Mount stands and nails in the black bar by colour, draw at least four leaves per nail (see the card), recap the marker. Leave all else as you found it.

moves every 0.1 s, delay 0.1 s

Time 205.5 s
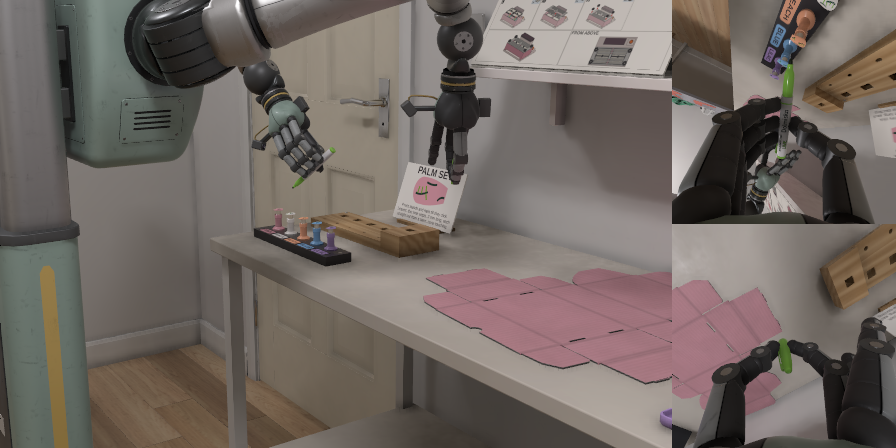C513 R551568628499599510493490599005t500488644i523589640m500510645r477578645e533480551 L489570674546568443554529579006t500513644i523489646m500489646r477489646e385500737

L514500495477482513500e508511501
L514500495478482513500
L514500496478481514500
L515500496477482514500
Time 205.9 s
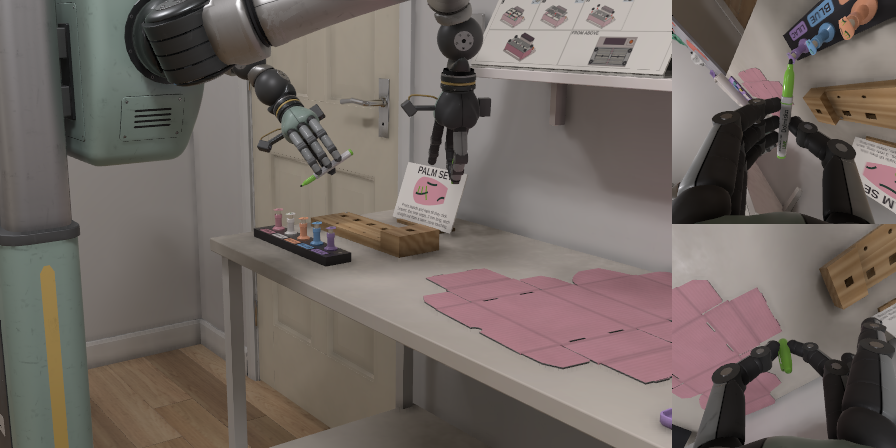C513 R551567628499599510493490599005t500488644i523589640m500510645r477578645e533480551 L496570672549558435522564573006t500513644i523489646m500489646r477489646e388505737

L515500495477482513500
L514500495478483514500
L514500495477484515500
L515501495476486516500
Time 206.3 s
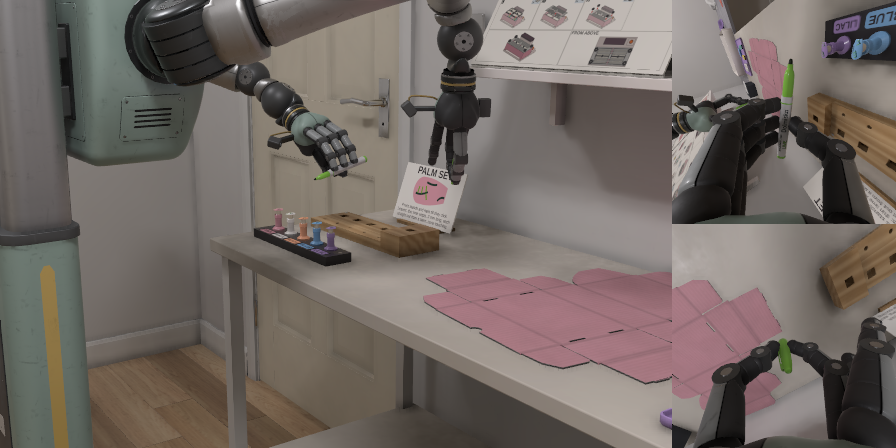C513 R551568628499599510493490599005t500488644i523589640m500510645r477578645e533480551 L502570670556547431489586549006t500513644i523489646m500489646r477489646e390512737

L515503495475489517500e516516497
L516503496475491518500e518516496
Rt500528484m500454460 L515504496476493518500e518519495
R499499500 L514504496476494517500e518521494
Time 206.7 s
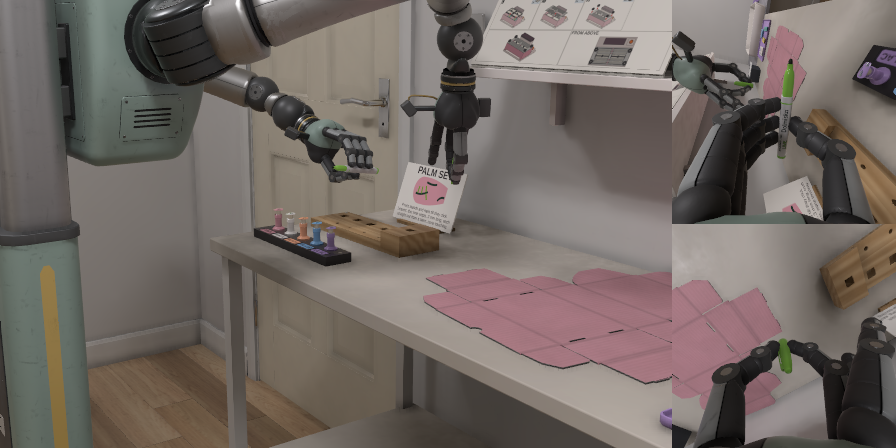C513 R551567628499599510493490599005t500488644i523589640m500510645r477578645e533480551 L510571668557535426459590511006t500513644i523489646m500489646r477489646e395519735

R496496504500505500500e498496507 L514504496475495518500e516522493
R493492509500511500500e496490512 L514504496475495518500e515525491
R490488515500517500500e496490517 L514505496475494518500r500520490e513527490
R488486520500521500500e495488521 L514505495476493518500e511526490
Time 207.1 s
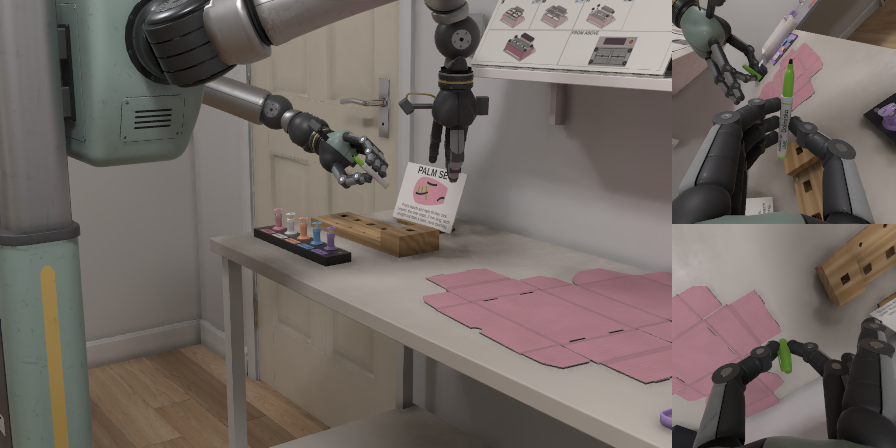C513 R550566630500599510501490599005t500488644i523589640m500510645r477578645e532478552 L516573666555522420436573477006t500513644i523489646m500489646r477489646e401528732

R487485522500523500500e493485523 L513504495476493517500e509526489
R486484522500524500500e492487524 L513504495476493518500
R486484522500524500500e490486525 L514504495476493518500
R487484522500524500500e489487526 L514505495477492518500
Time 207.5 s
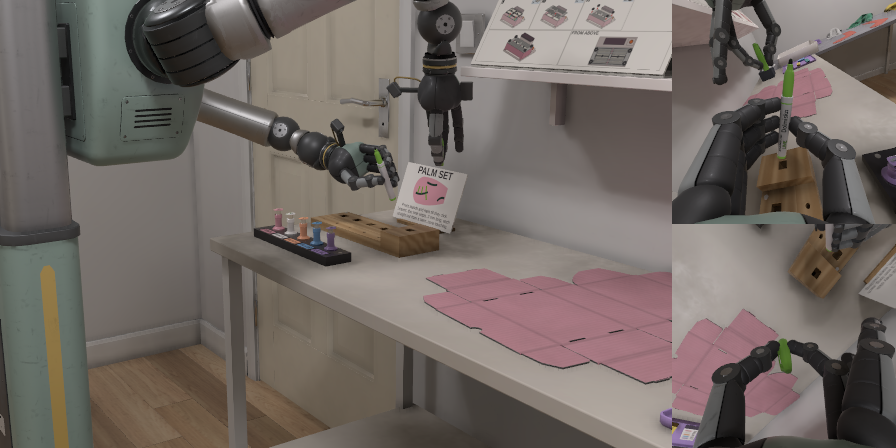C513 R545560640503600509534490594005t500488644i523589640m500510645r477578645e530472561 L522575665559509420424540449006t500513644i523489646m500489646r477489646e405539728

R487484521500524500500e489488526 L511510496480492516500
R485486523500523500500e487487528 L508516496484494512500
R479495528500519500500e487493533 L505522497490496507500
R474505531500514500500e489503536 L502525499
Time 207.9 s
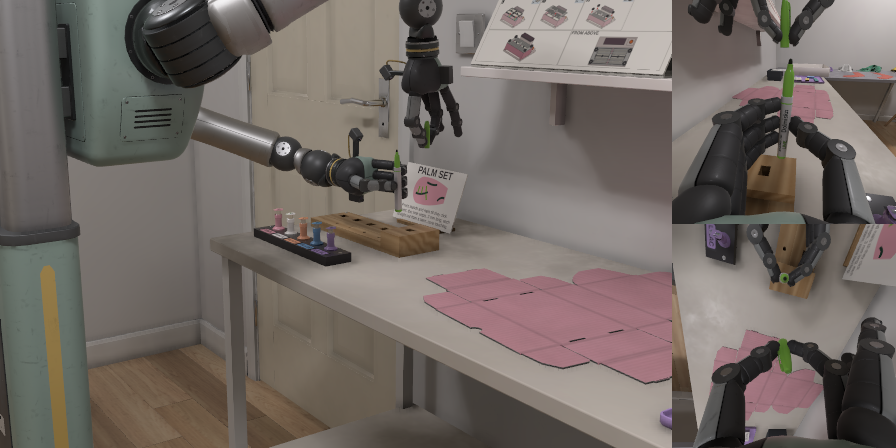C513 R540554650506600507564490576005t500488644i523589640m500510645r477578645e524465572 L528579663566500424425503434006t500513644i523489646m500489646r477489646e406550722

R476514527500507500500e493510531 L500521499
R483519518 L499514499
R491520508501500500500 L499507498
R496518501
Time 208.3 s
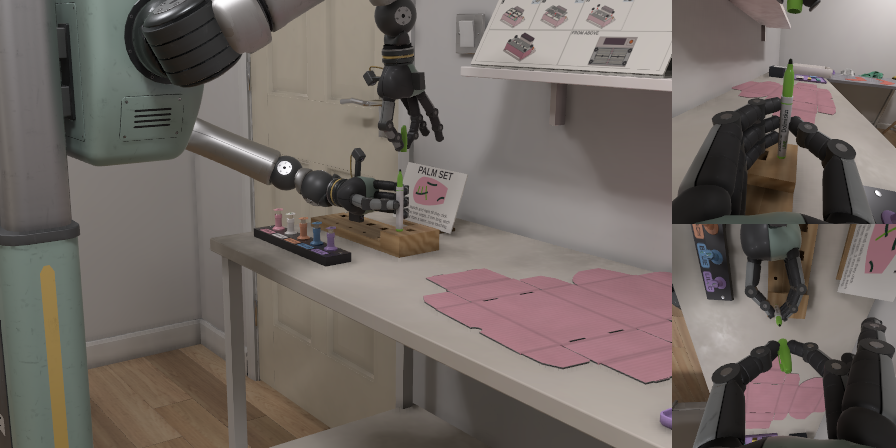C513 R530559661507600506573491567005t500488644i523589640m500510645r477578645e521468585 L528589663567499426426499433006t500513644i523489646m500489646r477489646e407554719

R499510498
R500504498
hold
R500499499
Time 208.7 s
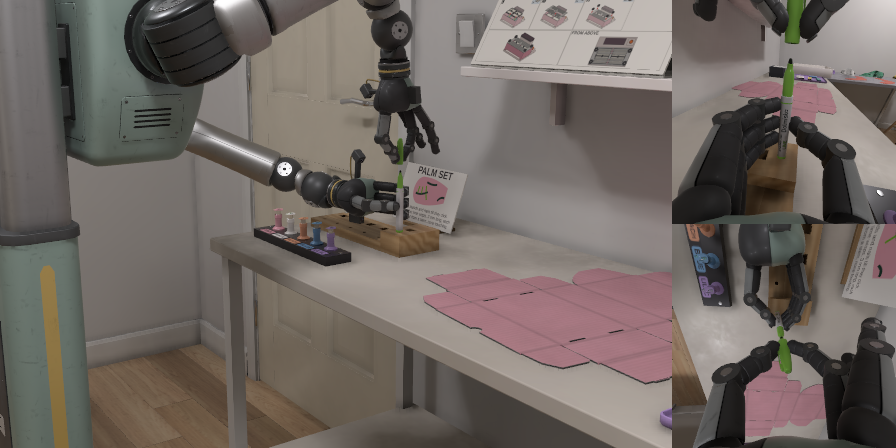C513 R529564662507600507573490567005t500488644i523589640m500510645r477578645e522471586 L529589663567499426426500433006t500513644i523489646m500489646r477489646e407554719

hold
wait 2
R500498499
hold
hold
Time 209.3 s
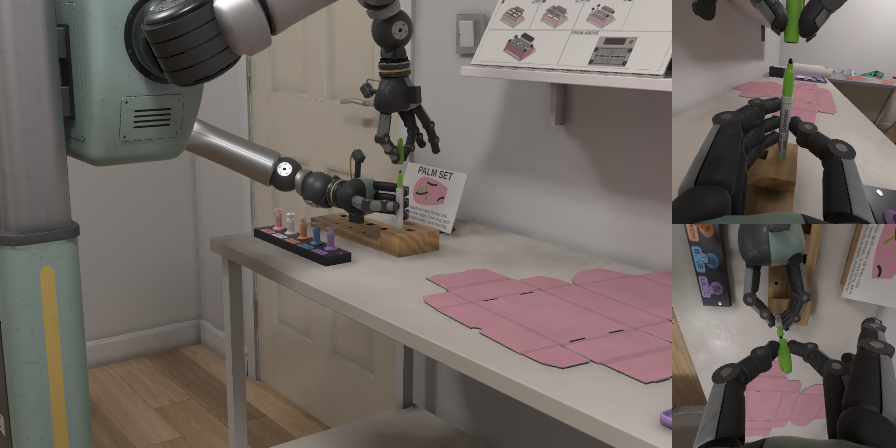C513 R530564662507600507573490567005t500488644i523589640m500510645r477578645e522471586 L529589663567499426426500433006t500513644i523489646m500489646r477489646e407554719

hold
R500506497
R500513496
R500517497
R500518498
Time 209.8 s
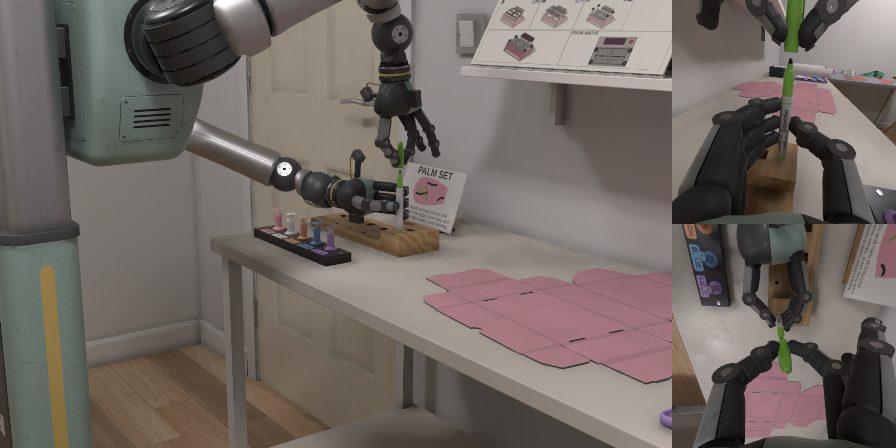C513 R530567662507600507573490567005t500488644i523589640m500510645r477578645e523473586 L528589663567499426426500433006t500513644i523489646m500489646r477489646e407554719

R500517499
R500516499e500506505
R500513499e500506505
R499509499 L499502499
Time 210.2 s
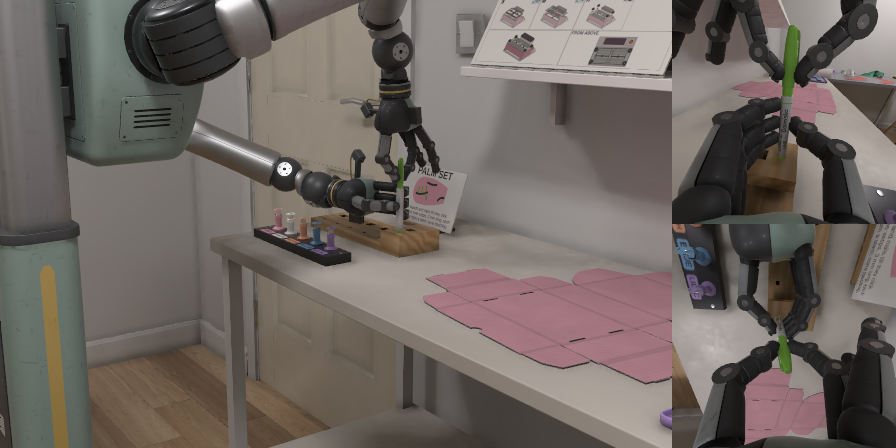C513 R530574661507600506573491567005t500488644i523589640m500510645r477578645e524476587 L529589663567499426426500433006t500513644i523489646m500489646r477489646e407554719

R500509498
R500512498
hold
Rt500531481m500456467
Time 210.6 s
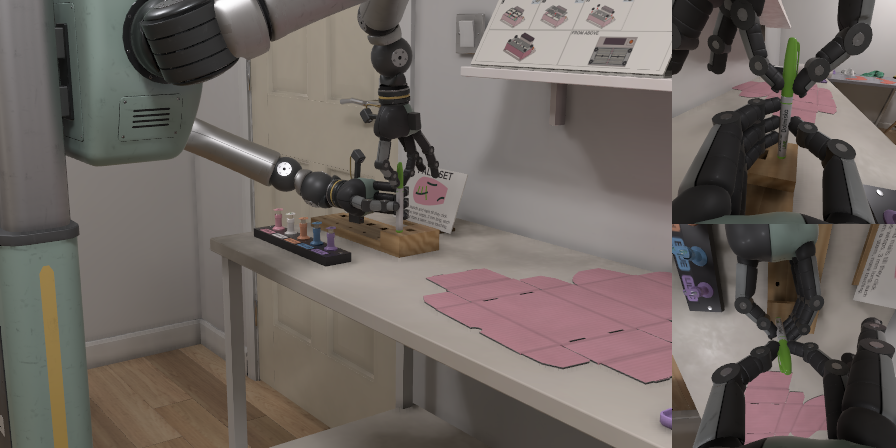C513 R530576662507599507573490567005t500488644i523589640m500510645r477578645e525478587 L528589663567499426426500433006t500513644i523489646m500489646r477489646e407554719

R501505498 L500500499
R501500497
R501497498 L499499499
R500495498 L499499499
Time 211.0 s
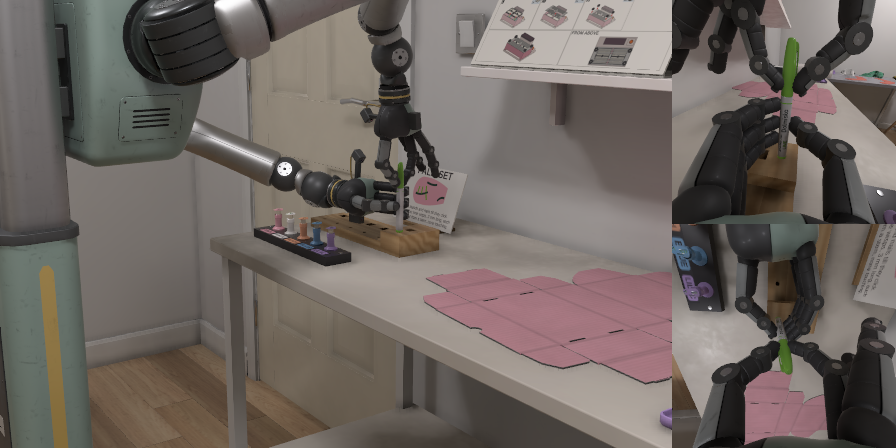C513 R530576662507600507573490567005t500488643i523589640m500511645r477578645e525478587 L529589663567499426426500433006t500513644i523489646m500489646r477490646e407554719

R499495498t500530481m500455465
hold
R499496499
hold
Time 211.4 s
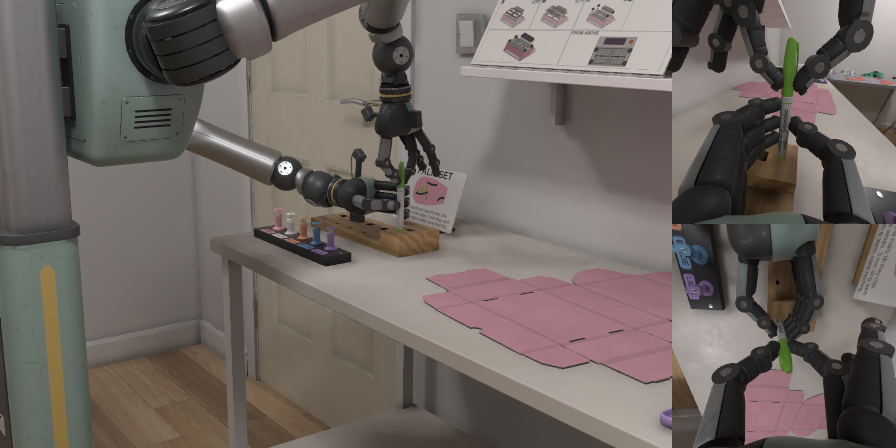C513 R530575661507600507573490567005t500488643i523589640m500511646r477578645e525477587 L529588663567499426426500433006t500513644i523489646m500489646r477490646e407554719

Rt500528483m500457468 Lt500472484i500518491m500519490r500518491
R499500499t500523488i500499500m500463476 Lt500477489i500515493m500516492r500515493
R499501499t500519490m500468481 Lt500484493i500510495m500511495r500511495
R499501499t500517492i500498501m500472484 Lt500494498i500504499m500504499r500504499
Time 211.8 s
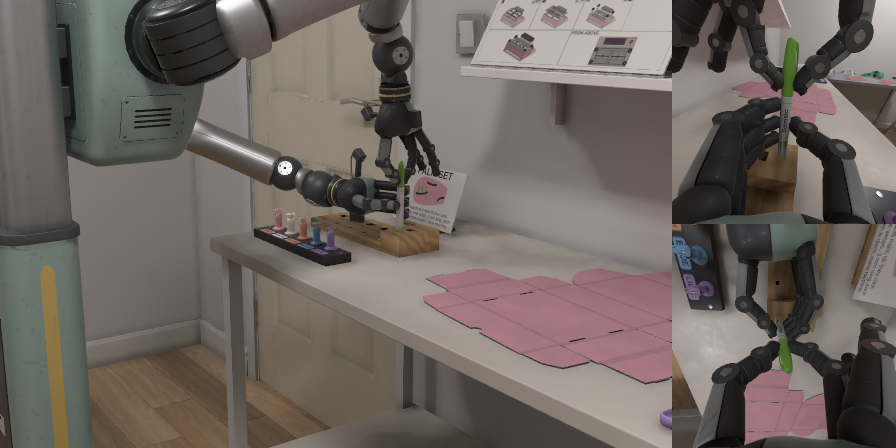C513 R530575661507600507573490567005t500488643i523588641m500511646r477578645e525477587 L529588663567499426426500433007t500513645i523489646m500489646r477490646e407554719

Rt500515493i500495503m500474486 L499500499t500500499i500499500m500499500r500499500
Rt500514494m500476488
Rt500513495m500478489 Lt500500499m500499500r500499500
Rm500479490 Li500499500
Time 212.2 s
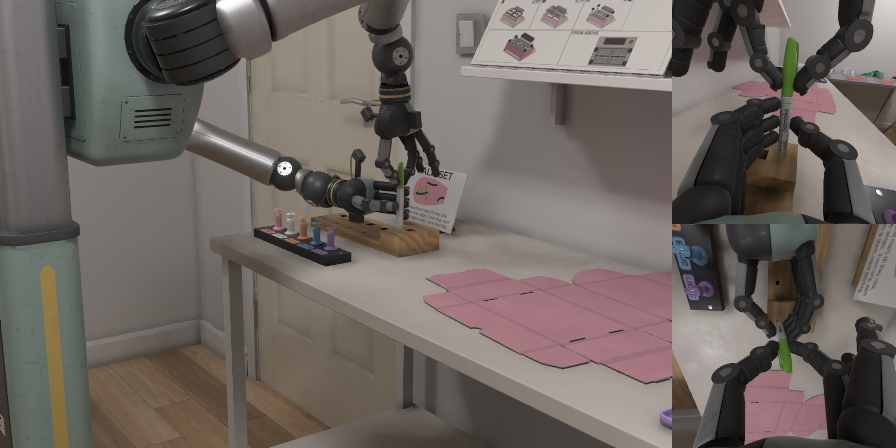C513 R530575662507600507573490567006t500487644i523584643m500511646r477578645e525477587 L529588663567499426426500433010t500515645i523487647m500487647r477488647e407554719

Rt500512495m500480490 Lt500502500i500497500m500497500r500497500
Lt500506500i500493500m500493500r500492500
Rm500481491 Lt500507500m500493500
Rt500512495 Lt500505500r500495500
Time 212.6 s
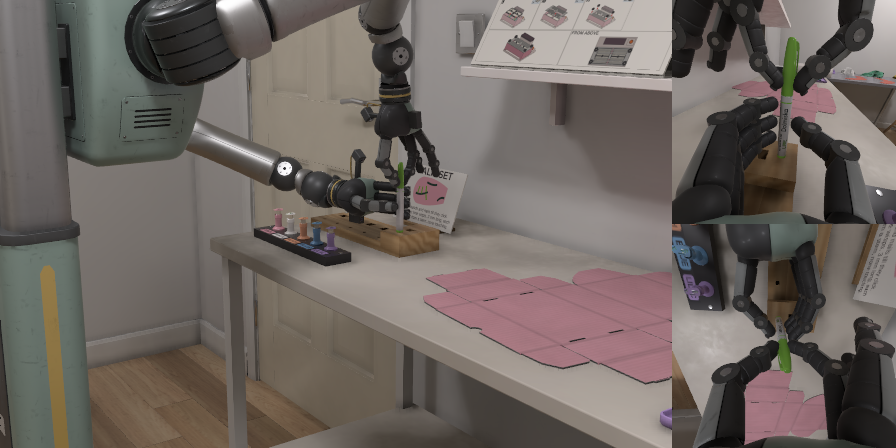C513 R530575662507600507573490567007t500487644i523583643m500511646r477578645e525477587 L529589663567499426426500433018t500518645i523483647m500483647r477483647e407554719

Lt500502500m500498500
Rm500482491
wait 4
L493498506
L486496514
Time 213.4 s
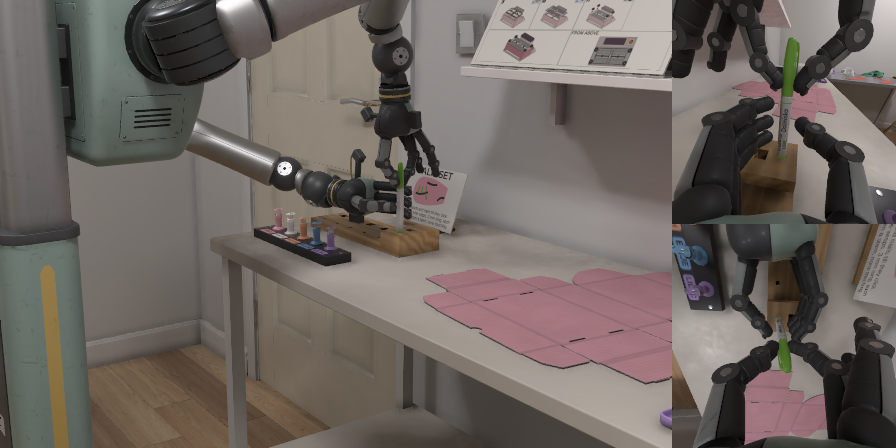C513 R530575661507600507573490567007t500487644i523583643m500511646r477578645e525477587 L529589663567499426426500433024t500522645i523480647m500480647r477480647e407554719

L481494519
R499499499 L479491521
R500494499500498500500 L477485523
R501489499500495500500 L476477524
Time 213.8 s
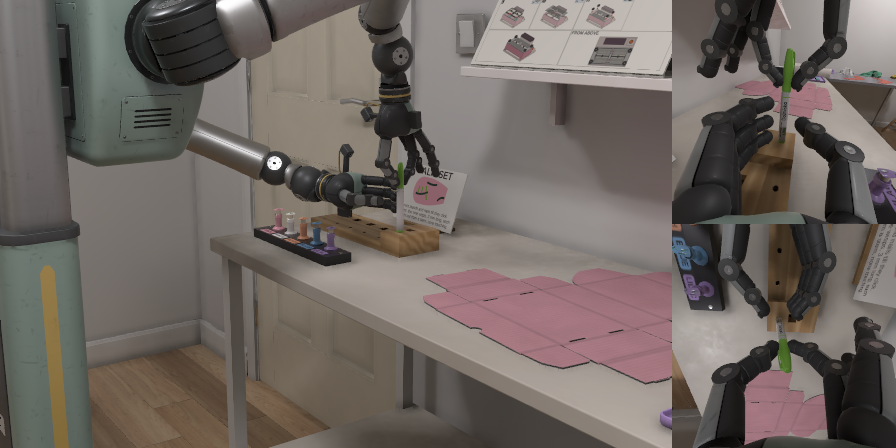C513 R530575662507600507573490567007t500487644i523583643m500511646r477578645e525477587 L522586671567499426426500433024t500522645i523480647m500480647r477480647e399552723

R501491500500488500500 L476471525e476479514
R502496500500480499500 L476468525
R503500501500477500500e497495501 L476467525
R504501501500476500500 L475467525
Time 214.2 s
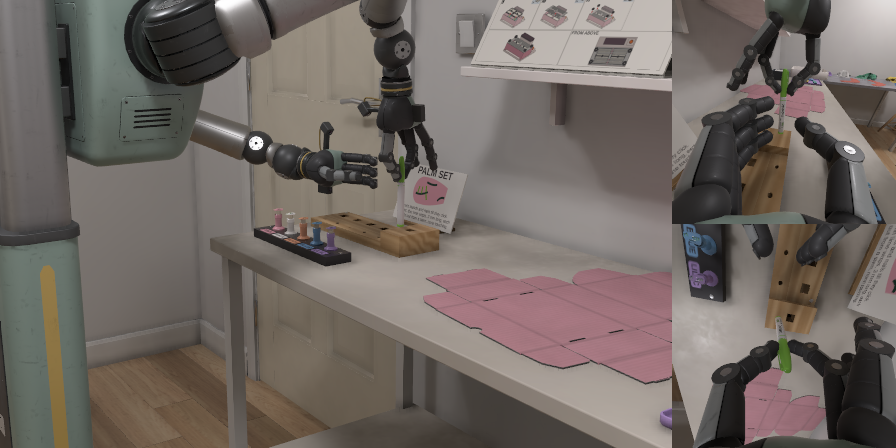C513 R530572662506600508560490579007t500487644i523583643m500511646r477578645e524475586 L511575682567499426426500433024t500522645i523480647m500480647r477480647e388543729

R503500501501475500500 L476469524
R503499501501476500500 L479472521
R504500501500476500500 L484477516
R504500501500476500500 L489484511
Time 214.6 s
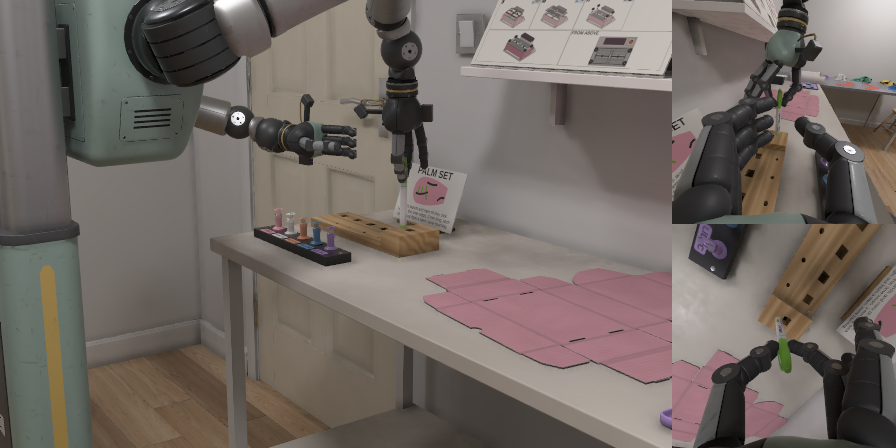C513 R532573663503599510528490596007t500487644i523583643m500511646r477578645e523473586 L501562693567499426426500433024t500522645i523480647m500480647r477480647e376535732

R503500501500476499500e495495506 L495492505
R503500501500476499500 L499497500
R503499501500476500500
R503500501500476500500
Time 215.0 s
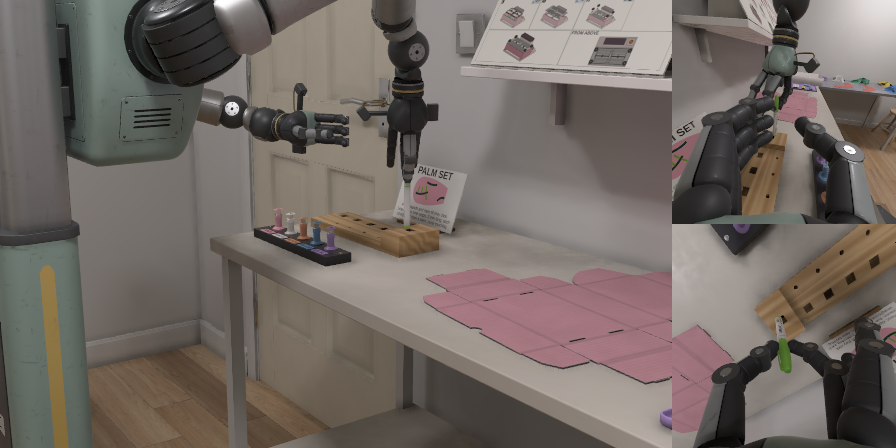C513 R533573664500600510491490599007t500487644i523583643m500511646r477578645e522471587 L498558697567499426426500433024t500522645i523480647m500480647r477480647e373532732

R503500501501476500500e499503505
R502500502501477500500
R502500500500481500500
R502499500500486500500
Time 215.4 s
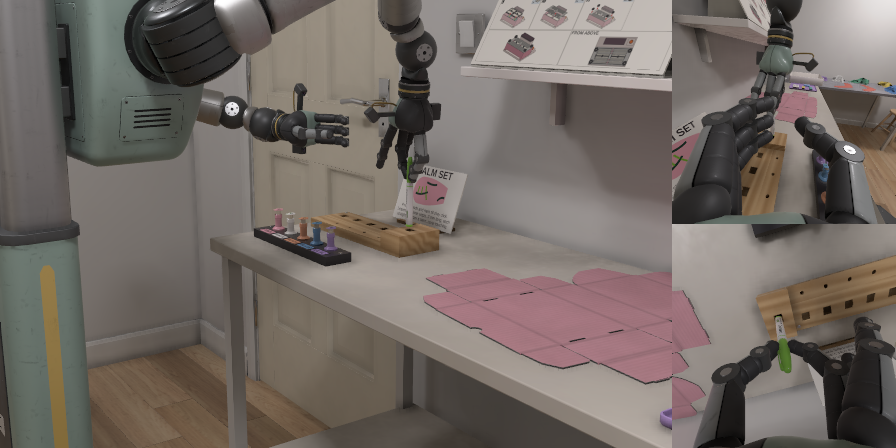C513 R535574665496599510457489590007t500487644i523583643m500511646r477578645e521471589 L498558697567499426426500433024t500522645i523480647m500480647r477480647e373532732

R501499499500493500500
R500499499
hold
hold
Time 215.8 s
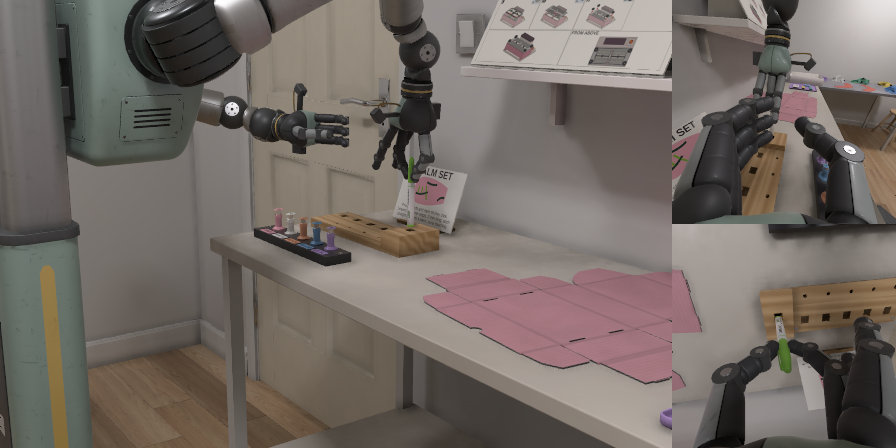C513 R535573666495599509446490583007t500487644i523583643m500511646r477578645e520471590 L498558697567499426426500433024t500522645i523480647m500480647r477480647e373532732

R499501498501500500500
R499504498
R499507498e504510501
R499508498e505513502
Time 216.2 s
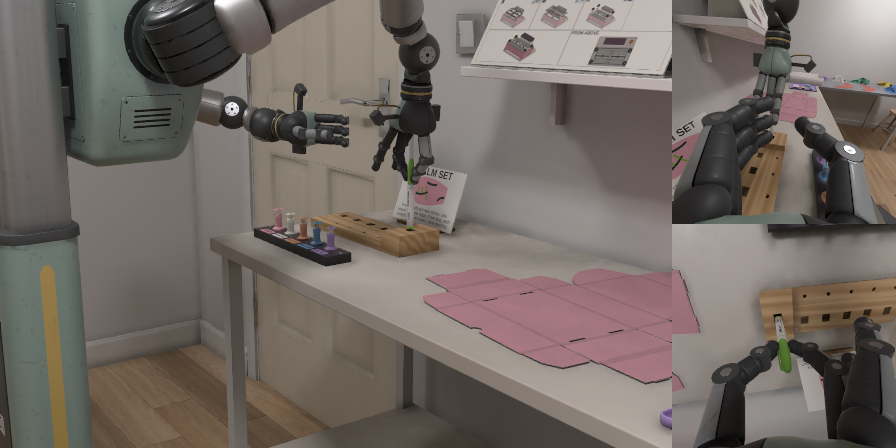C513 R535574666495599510446489583007t500487644i523583643m500511646r477578645e521472590 L498558697567499426426500433024t500522645i523480647m500480647r477480647e373532732

R500505499
hold
hold
hold
R499506499
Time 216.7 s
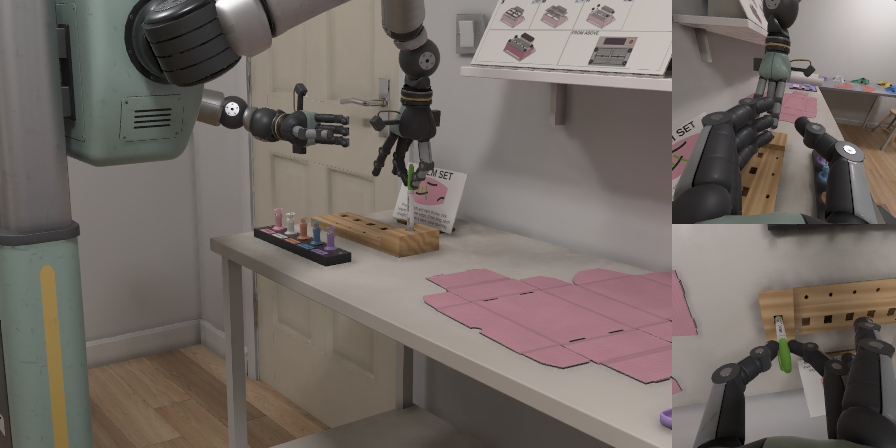C513 R535577666495599510446489583007t500487644i523583643m500511646r477578645e522475589 L498558697567499426426500433024t500522645i523480647m500480647r477480647e373532732

R500513499
R500515498
R500513498
R499508498
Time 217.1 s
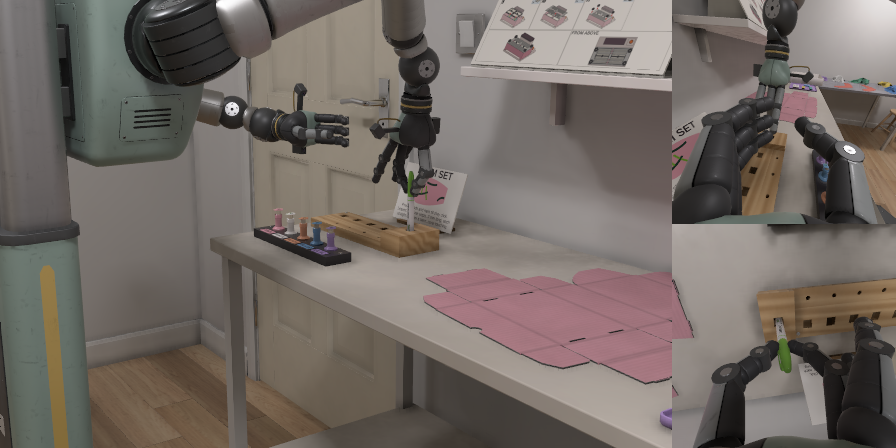C513 R535581666495599510446489583007t500487644i523583643m500511646r477578645e523477590 L498558697567499426426500433024t500522645i523480647m500480647r477480647e373533732

Rt500509497m500486494
Rt500503499m500495498
Rt500499500m500501500
hold
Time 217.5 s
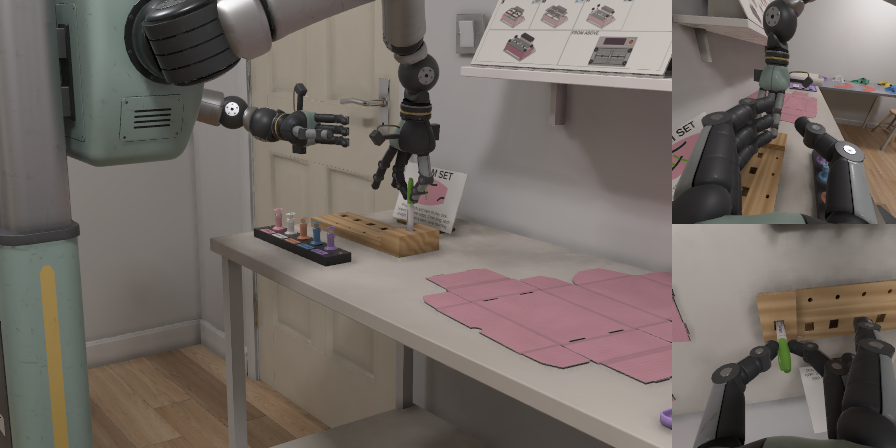C513 R535584666495599510446489583008t500486645i523583643m500511646r477578645e523479591 L498558697567499426426500433024t500522645i523480647m500480647r477480647e373532732

Rt500499500
Rm500500499
Rt500497500m500502500
Rt500492500i500507496m500508500r500508496
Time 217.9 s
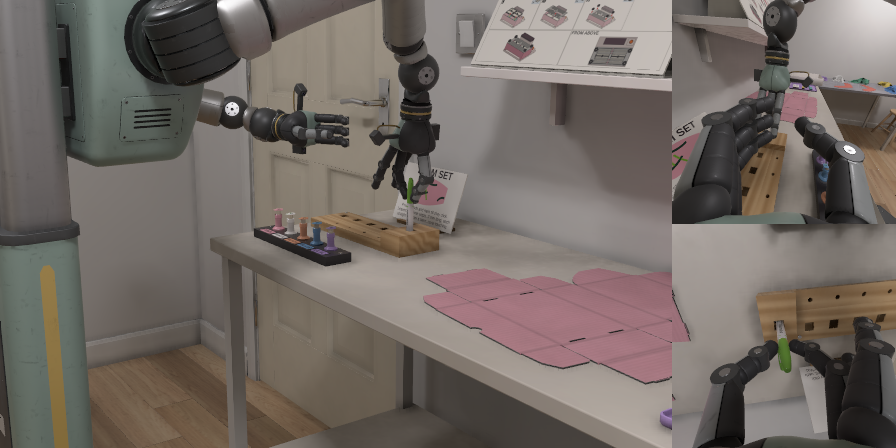C513 R535584666495599510446489583011t500485645i523583643m500513646r477578645e523479591 L498558697567499426426500433024t500522645i523480647m500480647r477480647e373532732

Rt500492500i500511493m500508500r500514493
Rt500495500i500514490m500506500r500514492
Ri500512491r500513491
Ri500509493r500512491
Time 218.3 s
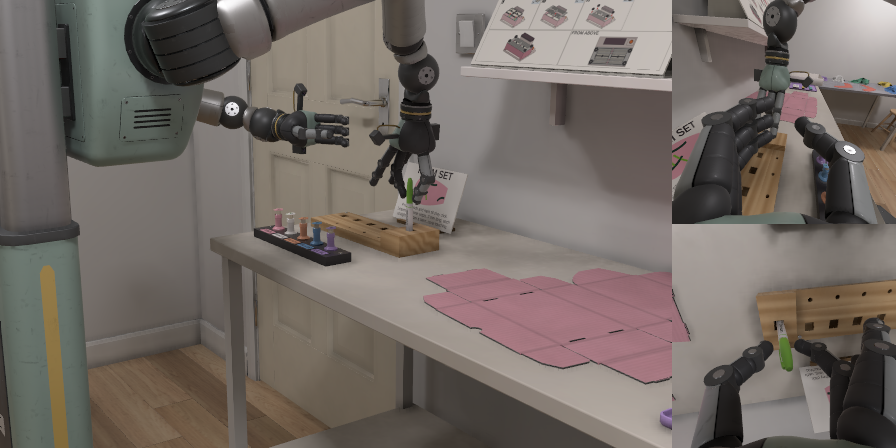C513 R535584666495599510446489583025t500478645i523592638m500520646r477589639e523479591 L498558697567499426426500433024t500522645i523480647m500480647r477480647e373532732

Ri500506495
Rr500506496
Rr500503498
hold
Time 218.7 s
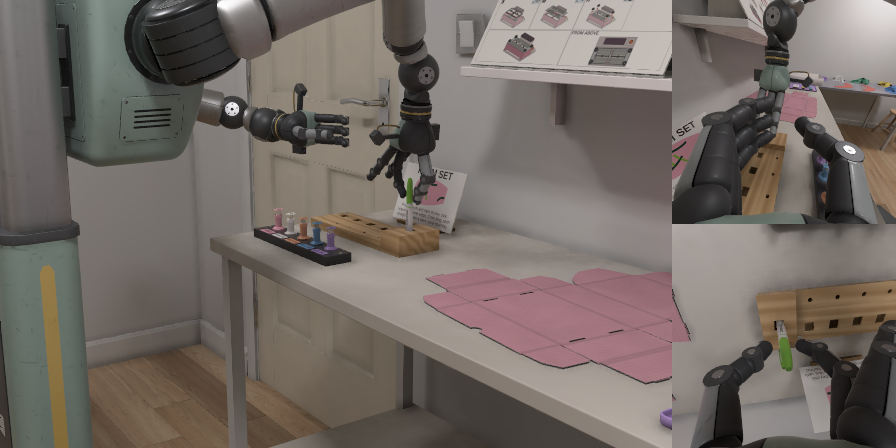C513 R535584666495599510446489583026t500477645i523601630m500521646r477601630e523479591 L498558697567499426426500433024t500522645i523480647m500480647r477480647e373533732

Ri500502498
hold
hold
R500489498
R500478498
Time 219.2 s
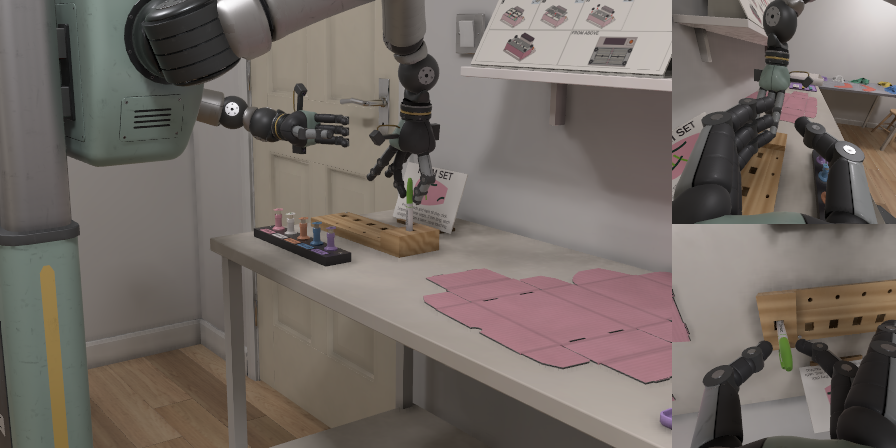C513 R535584666495599510446489583026t500477645i523601631m500521646r477602630e523479591 L498558697567499426426500433024t500522645i523480647m500480647r477480647e373533732

R500471499
R499469497
R498471486
R497474474e501479476
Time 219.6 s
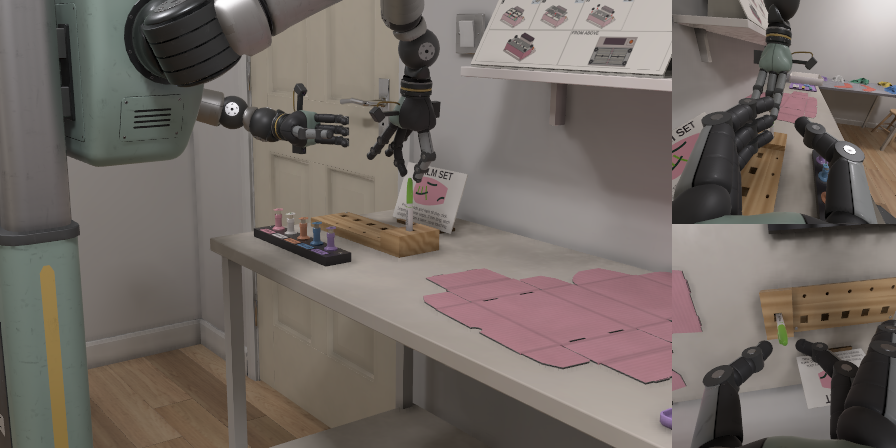C513 R535573665495599510446489583026t500477645i523601631m500521646r477602630e522473588 L498558697567499426426500433024t500522645i523480647m500480647r477480647e373532732

R496475464
R496475460
R496482467
R497488478
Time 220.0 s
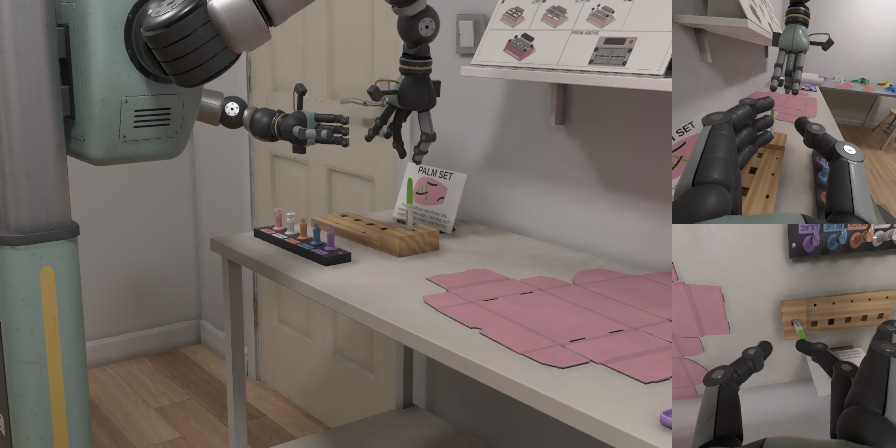C513 R533561650495599510446489583026t500477645i523601631m500521646r477602630e523464574 L498558696567499426426500433024t500522645i523480647m500480647r477480647e373532732

R499493488
R500497496
hold
hold
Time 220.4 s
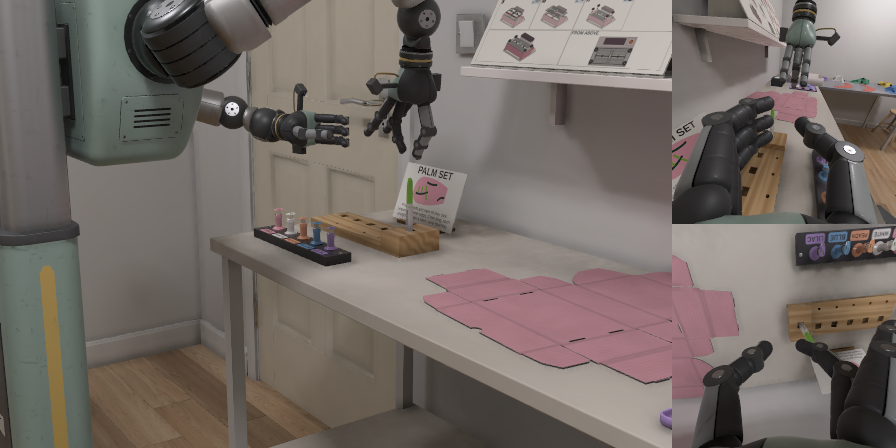C513 R533558646495599510446489583026t500477645i523601631m500521646r477602630e523462567 L498558697567499426426500433024t500522645i523480647m500480647r477480647e373532732

hold
hold
hold
hold
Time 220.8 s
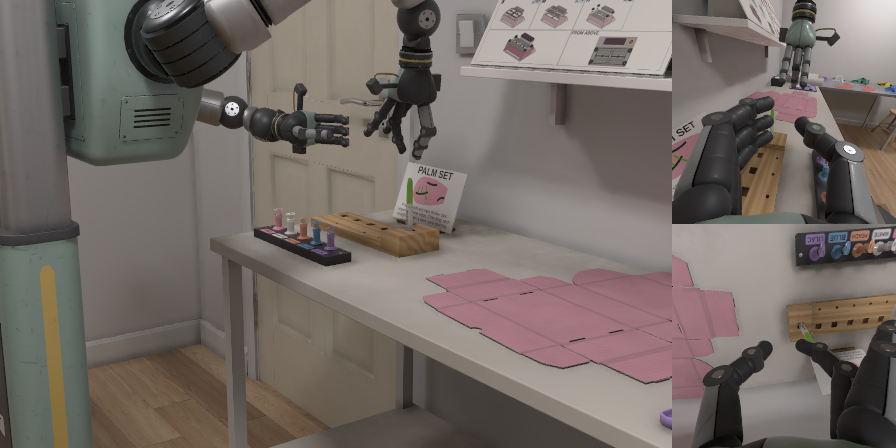C513 R533559646495599510446489583026t500477645i523601631m500521646r477602630e523462568 L498558697567499426426500433024t500522645i523480647m500480647r477480647e373532732

hold
hold
hold
hold
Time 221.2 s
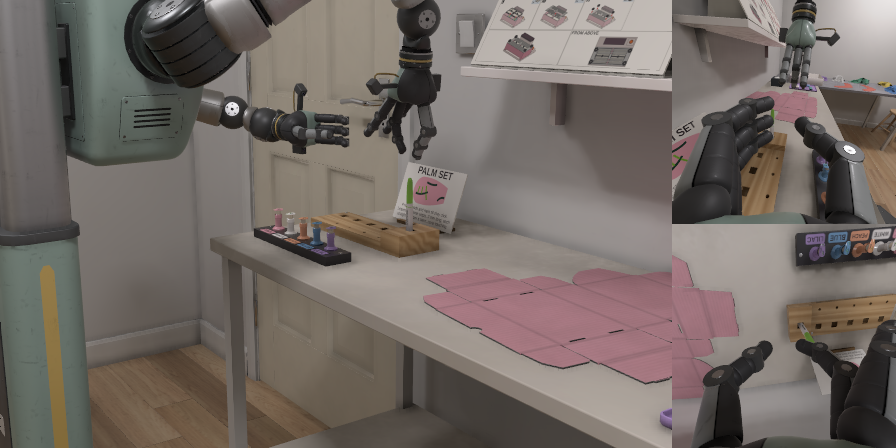C513 R533559646495599510446489583026t500477645i523601631m500521646r477602630e523462568 L498558697567499426426500433024t500522645i523480647m500480647r477480647e373532732

done
